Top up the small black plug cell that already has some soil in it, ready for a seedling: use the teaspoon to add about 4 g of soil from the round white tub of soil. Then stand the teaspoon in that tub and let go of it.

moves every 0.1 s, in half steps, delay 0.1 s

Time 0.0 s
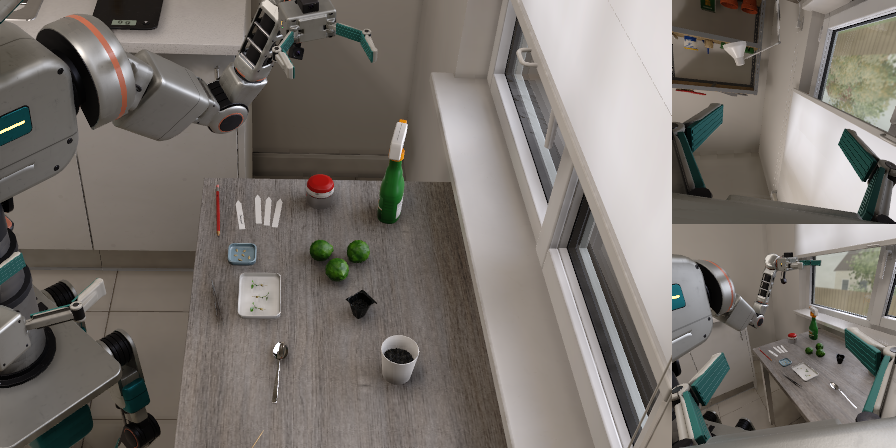C542 R415737484547507588588485455144e315781430 L513713595534507406594494534144e455785662

hold
L500506494503500503500
L502516483506498509500
L502538462513494519500
L504560437521490532492
L504584414527484547500
L501602396529480561485
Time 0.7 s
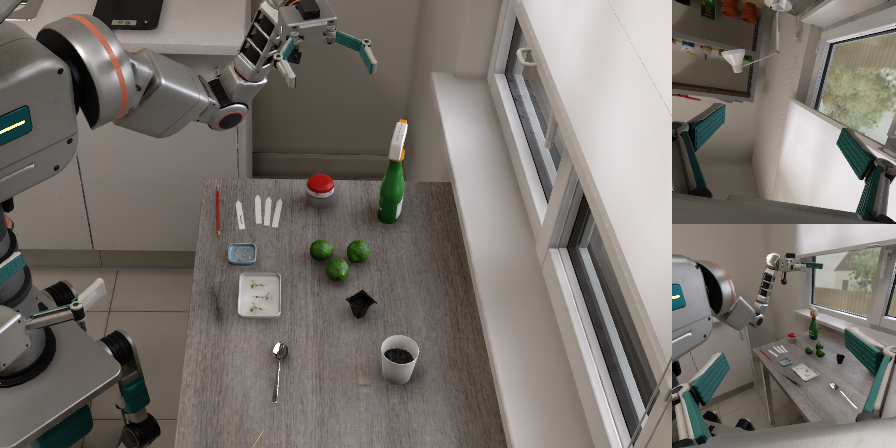C542 R415737484547507588588485455144e315781430 L514718590536515408593500536136e455783663

L498614387525476570500
L493620384520470575481e536452503
L489620383516466574500e543456490
L485620382512462574479
L483622382509458572500
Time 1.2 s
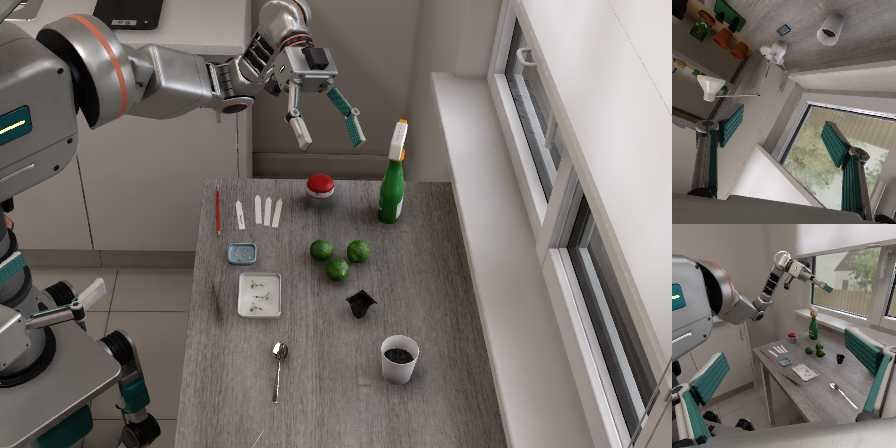C542 R415737484547507588588485455144e315781430 L513739569535545418579532552104e460774666

L479624383507452571477e556470456
L477628384506448569500e559484434
L475630383505444565474e558504410
L473634385507438558500e557522387
L469636386510434553476e551532368
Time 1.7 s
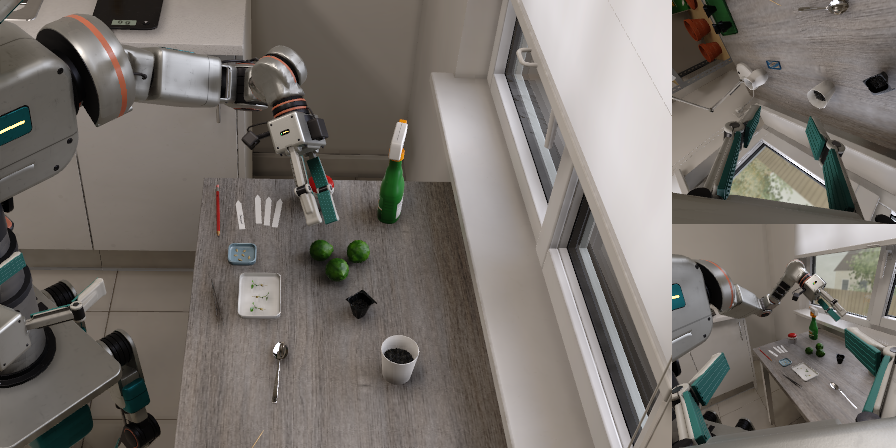C542 R415737484547507588588485455144e315781430 L510763546532566432537557573054e471769657

L470626398512436544500e547520373
L472610412513442534500e547490392
L476594428516446527500e553452413
L480586441516450521500e556424425
L483580453517450518500e556408423
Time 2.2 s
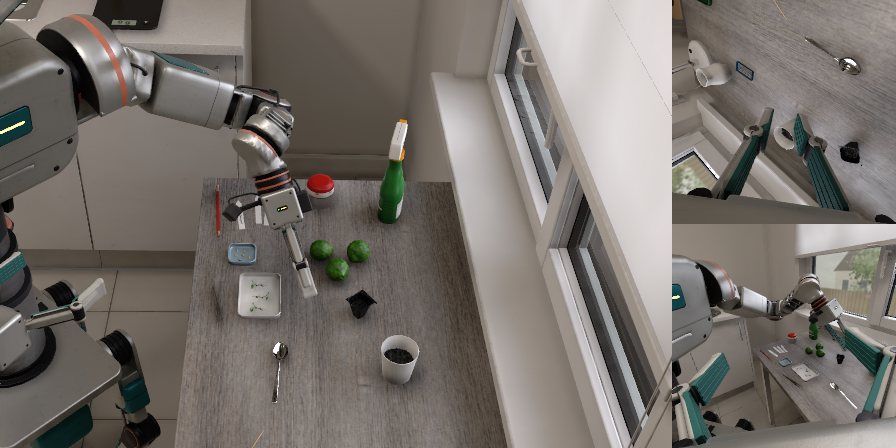C542 R415737484547507588588485455144e316781430 L505787527535580452488555582030e481771635

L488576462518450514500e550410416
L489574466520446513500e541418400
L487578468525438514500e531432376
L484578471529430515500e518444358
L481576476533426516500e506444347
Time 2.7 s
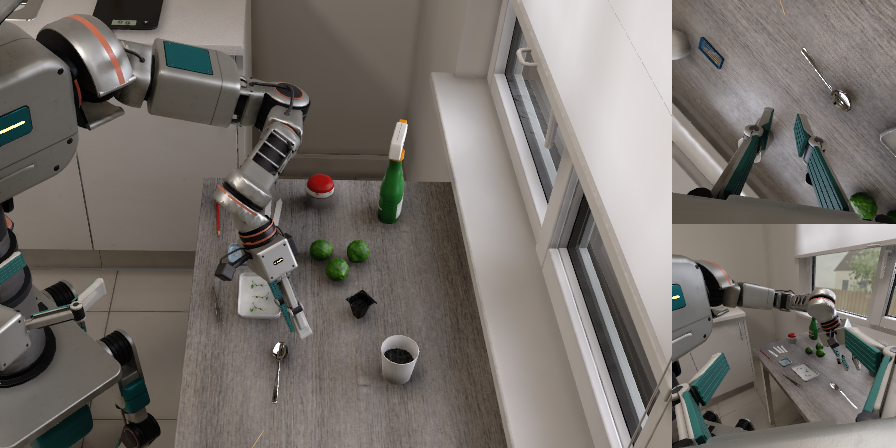C542 R415737484547507588588485455144e316781430 L501802518538589475453542578030e490755617

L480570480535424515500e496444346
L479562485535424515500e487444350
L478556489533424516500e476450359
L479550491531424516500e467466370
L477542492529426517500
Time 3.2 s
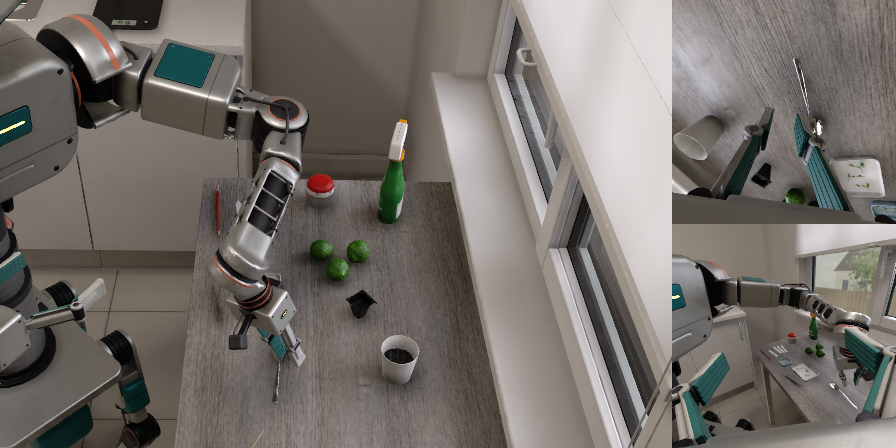C542 R415737484547507588588485455144e316782430 L498817514530594515416519551030e490745588

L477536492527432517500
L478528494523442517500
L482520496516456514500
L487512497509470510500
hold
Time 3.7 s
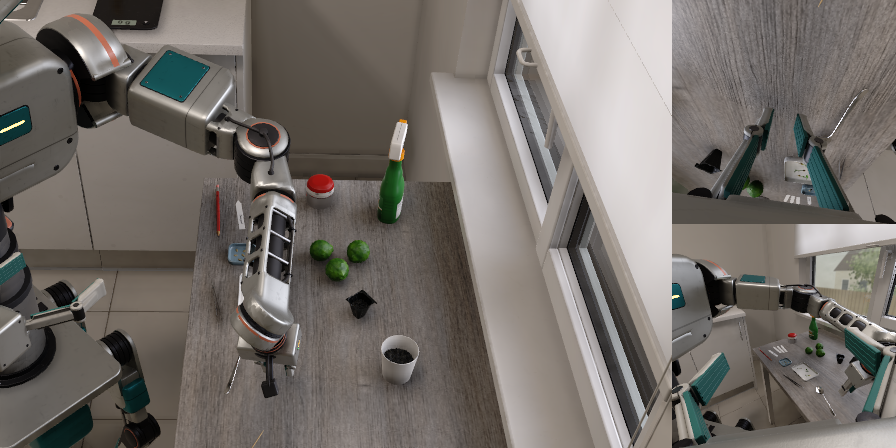C542 R415737484547507588588485455144e315781430 L494823513507591540401502512030e482745569

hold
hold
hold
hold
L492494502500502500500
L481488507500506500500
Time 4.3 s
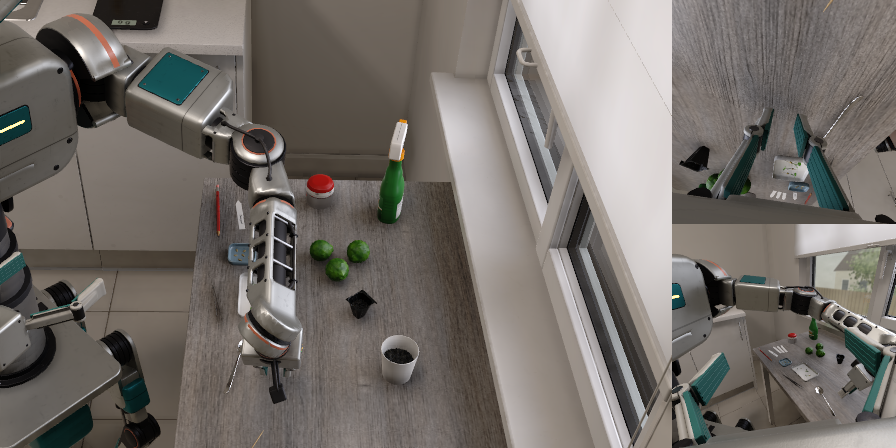C542 R415737484547507588588485455144e315781430 L493824513502591542400500505030e481746567

L456486512500512500500
L430490519500518500500
L413498522502522499500
L407504523502524499500
L424510518500518500500
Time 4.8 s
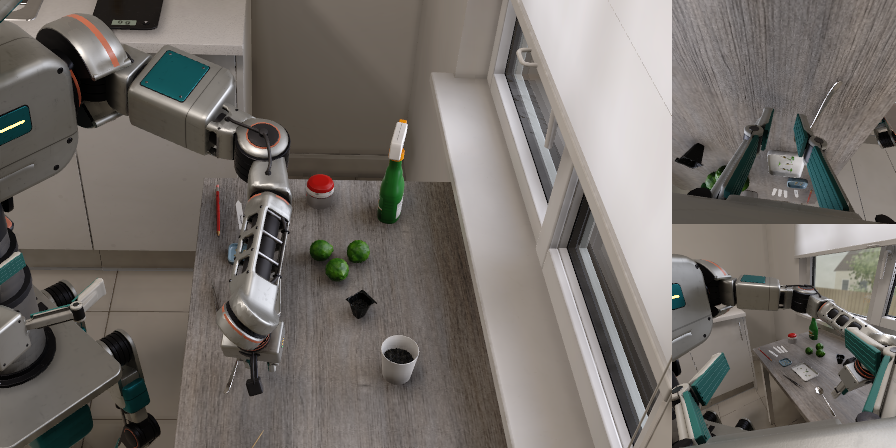C542 R415737484547507588588485455144e315781430 L484822515506591541401500514030e483745570

L446512515501512502500
L471510508501506502500
hold
hold
hold
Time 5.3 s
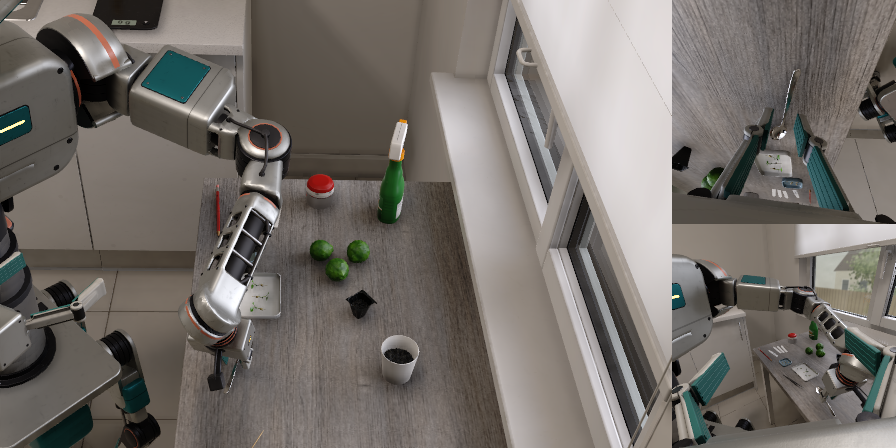C542 R415737484547507588588485455144e315781430 L473824518510591541403500522030e483746571

hold
L500502500
L500504500
L500508500
L500512500
L500514500
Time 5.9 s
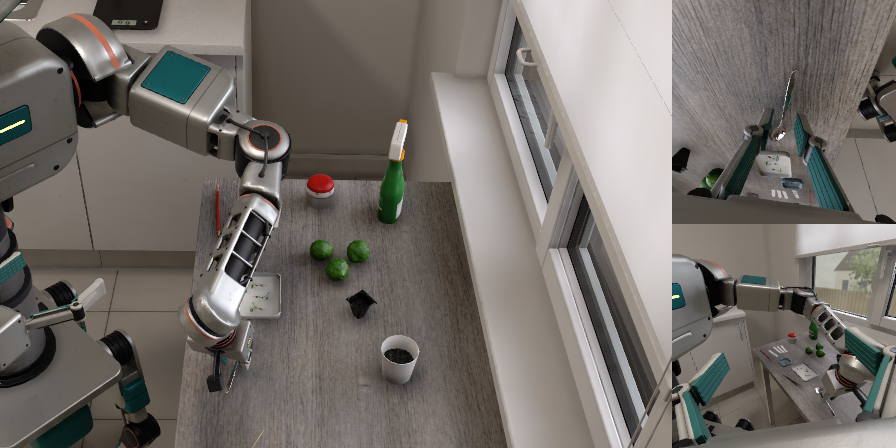C542 R415737484547507588588485455144e315781430 L473825518509591541403500522030e483746571

L500512500
L500512500
L500512500
L500512500
L500512500
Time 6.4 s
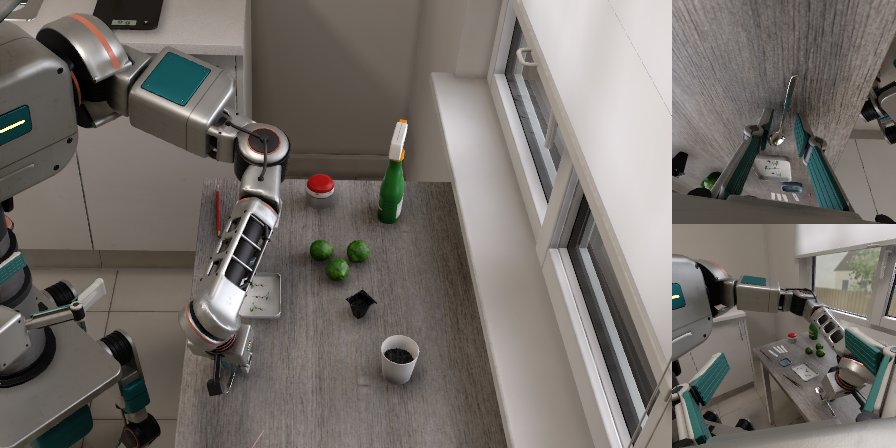C542 R415737484547507588588485455144e315781430 L473827517509591541403500522030e483748571

L500510500
L500510500
L500510500
L500500500
hold
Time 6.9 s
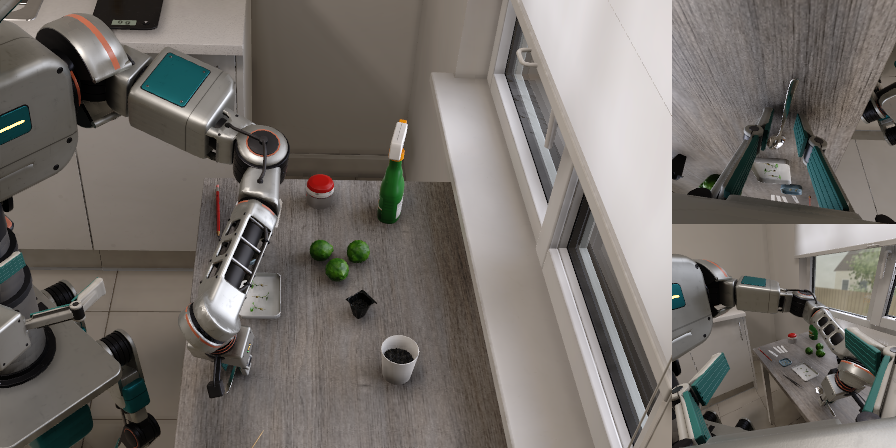C542 R415737484547507588588485455144e315781430 L473829518510591541403500522030e482749571

hold
hold
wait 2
L500500500500500500490
L500500500500500500490
L500500500500500500470
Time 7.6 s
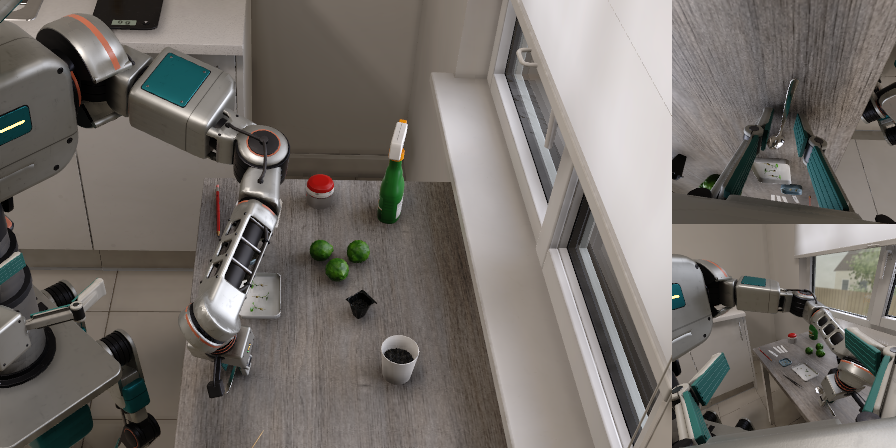C542 R415737484547507588588485455144e315781430 L473829517509591541403500522030e482749571

hold
hold
hold
L502498499
L504492499
L506478498498502501500
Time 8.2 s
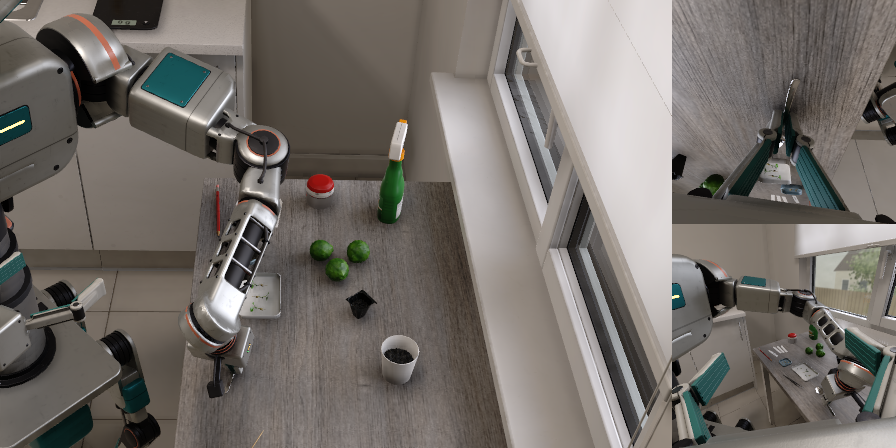C542 R415737484547507588588485455144e315781430 L473829517509591541403500522005e482749571

L516450498494502502500
L530420496490504503500
L552388492483506505500
L574368490475510507500
L594358487468512511500
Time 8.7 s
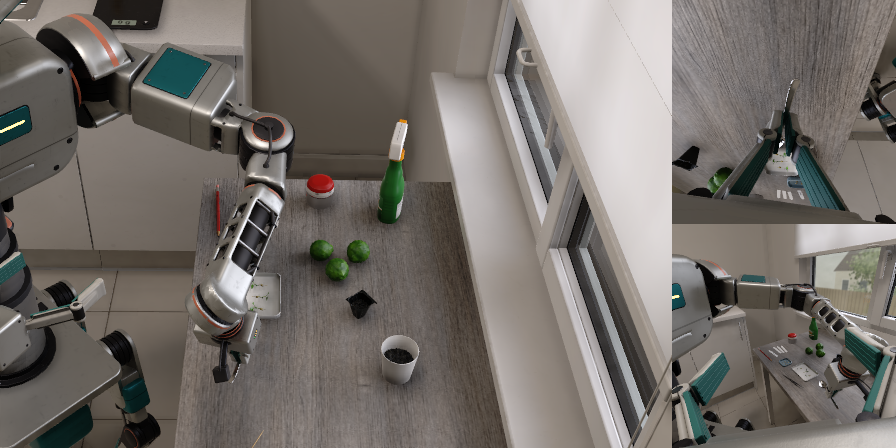C542 R415737484547507588588485455144e315781430 L477818517509593537403500524005e485742575

L610360487464514512500
L623366488459516515500
L631372487457518516500
L642382489455518516500
L649390491453518517500
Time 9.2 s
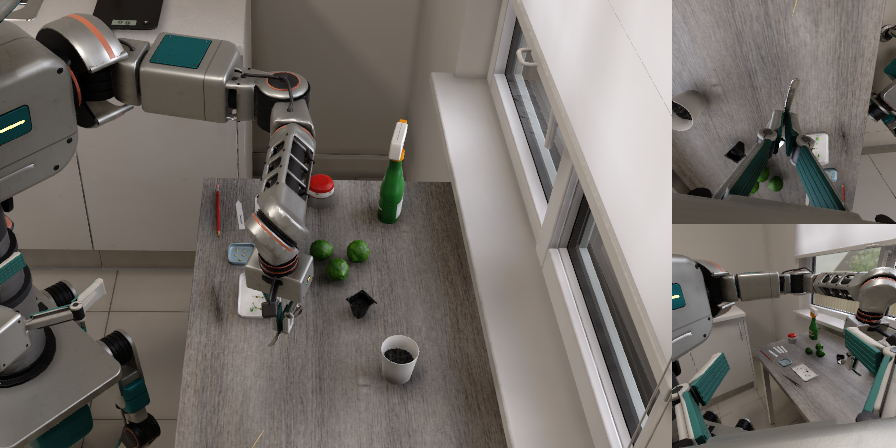C542 R415737484547507588588485454144e315781430 L498792514503599513406499533005e491730590

L656400493451518519500
L656410495451518519500
L642428497456516520500
L624444498463514516500
L593464498472510512500
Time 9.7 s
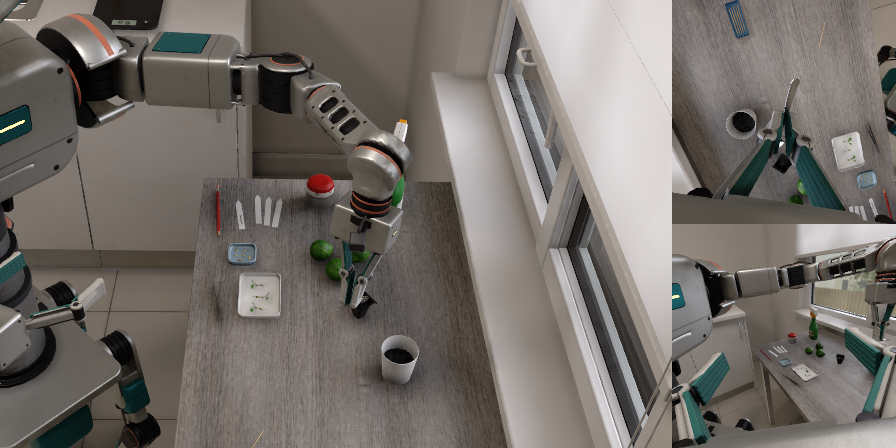C542 R415737484547507588588485454144e315781430 L527773513488598482411498545005e492725596

L562478498481506507500
L534490497
hold
L506498498
hold
